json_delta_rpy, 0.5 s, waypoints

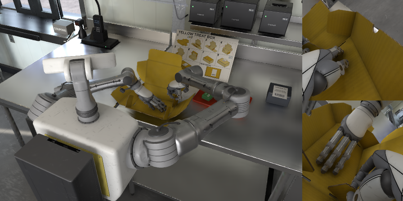R 698 -62 58, 14 -6 -99, 9 100 -5, 0, tips 18 42 122, 20 57 124, 7 48 67, -11 46 60. L 627 90 -12, 6 0 -100, -3 100 0, 40, tips 30 -105 101, 29 -155 104, 8 -166 109, -19 -157 105. Base. Camera -410 -446 973, 70 34 -62, 43 -90 -1

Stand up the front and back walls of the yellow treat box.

{"right": {"position": {"x": -8.2, "y": 0.1, "z": -8.8}, "rotation": {"roll": -0.1, "pitch": 0.5, "yaw": 0.1}, "thumb": {"thumb_x": 0.0, "thumb_y": 10.0, "thumb_z": -4.0}, "index": {"index_x": 2.0, "index_y": -11.0, "index_z": -7.0}, "middle": {"middle_x": -0.1, "middle_y": 0.0, "middle_z": 0.6}, "ring": {"ring_x": 0.0, "ring_y": -0.8, "ring_z": 0.4}}, "left": {"position": {"x": 0.0, "y": 3.6, "z": -9.2}, "rotation": {"roll": 3.9, "pitch": 0.9, "yaw": 0.2}, "grip": 0.24, "thumb": {"thumb_x": -0.2, "thumb_y": -0.1, "thumb_z": 0.0}, "index": {"index_x": 0.0, "index_y": -0.3, "index_z": -0.3}, "middle": {"middle_x": -4.9, "middle_y": 22.4, "middle_z": 19.5}, "ring": {"ring_x": 0.1, "ring_y": -0.1, "ring_z": -0.2}}, "base": {"forward": 0.0, "left": -0.1, "turn_left": 0.0}}
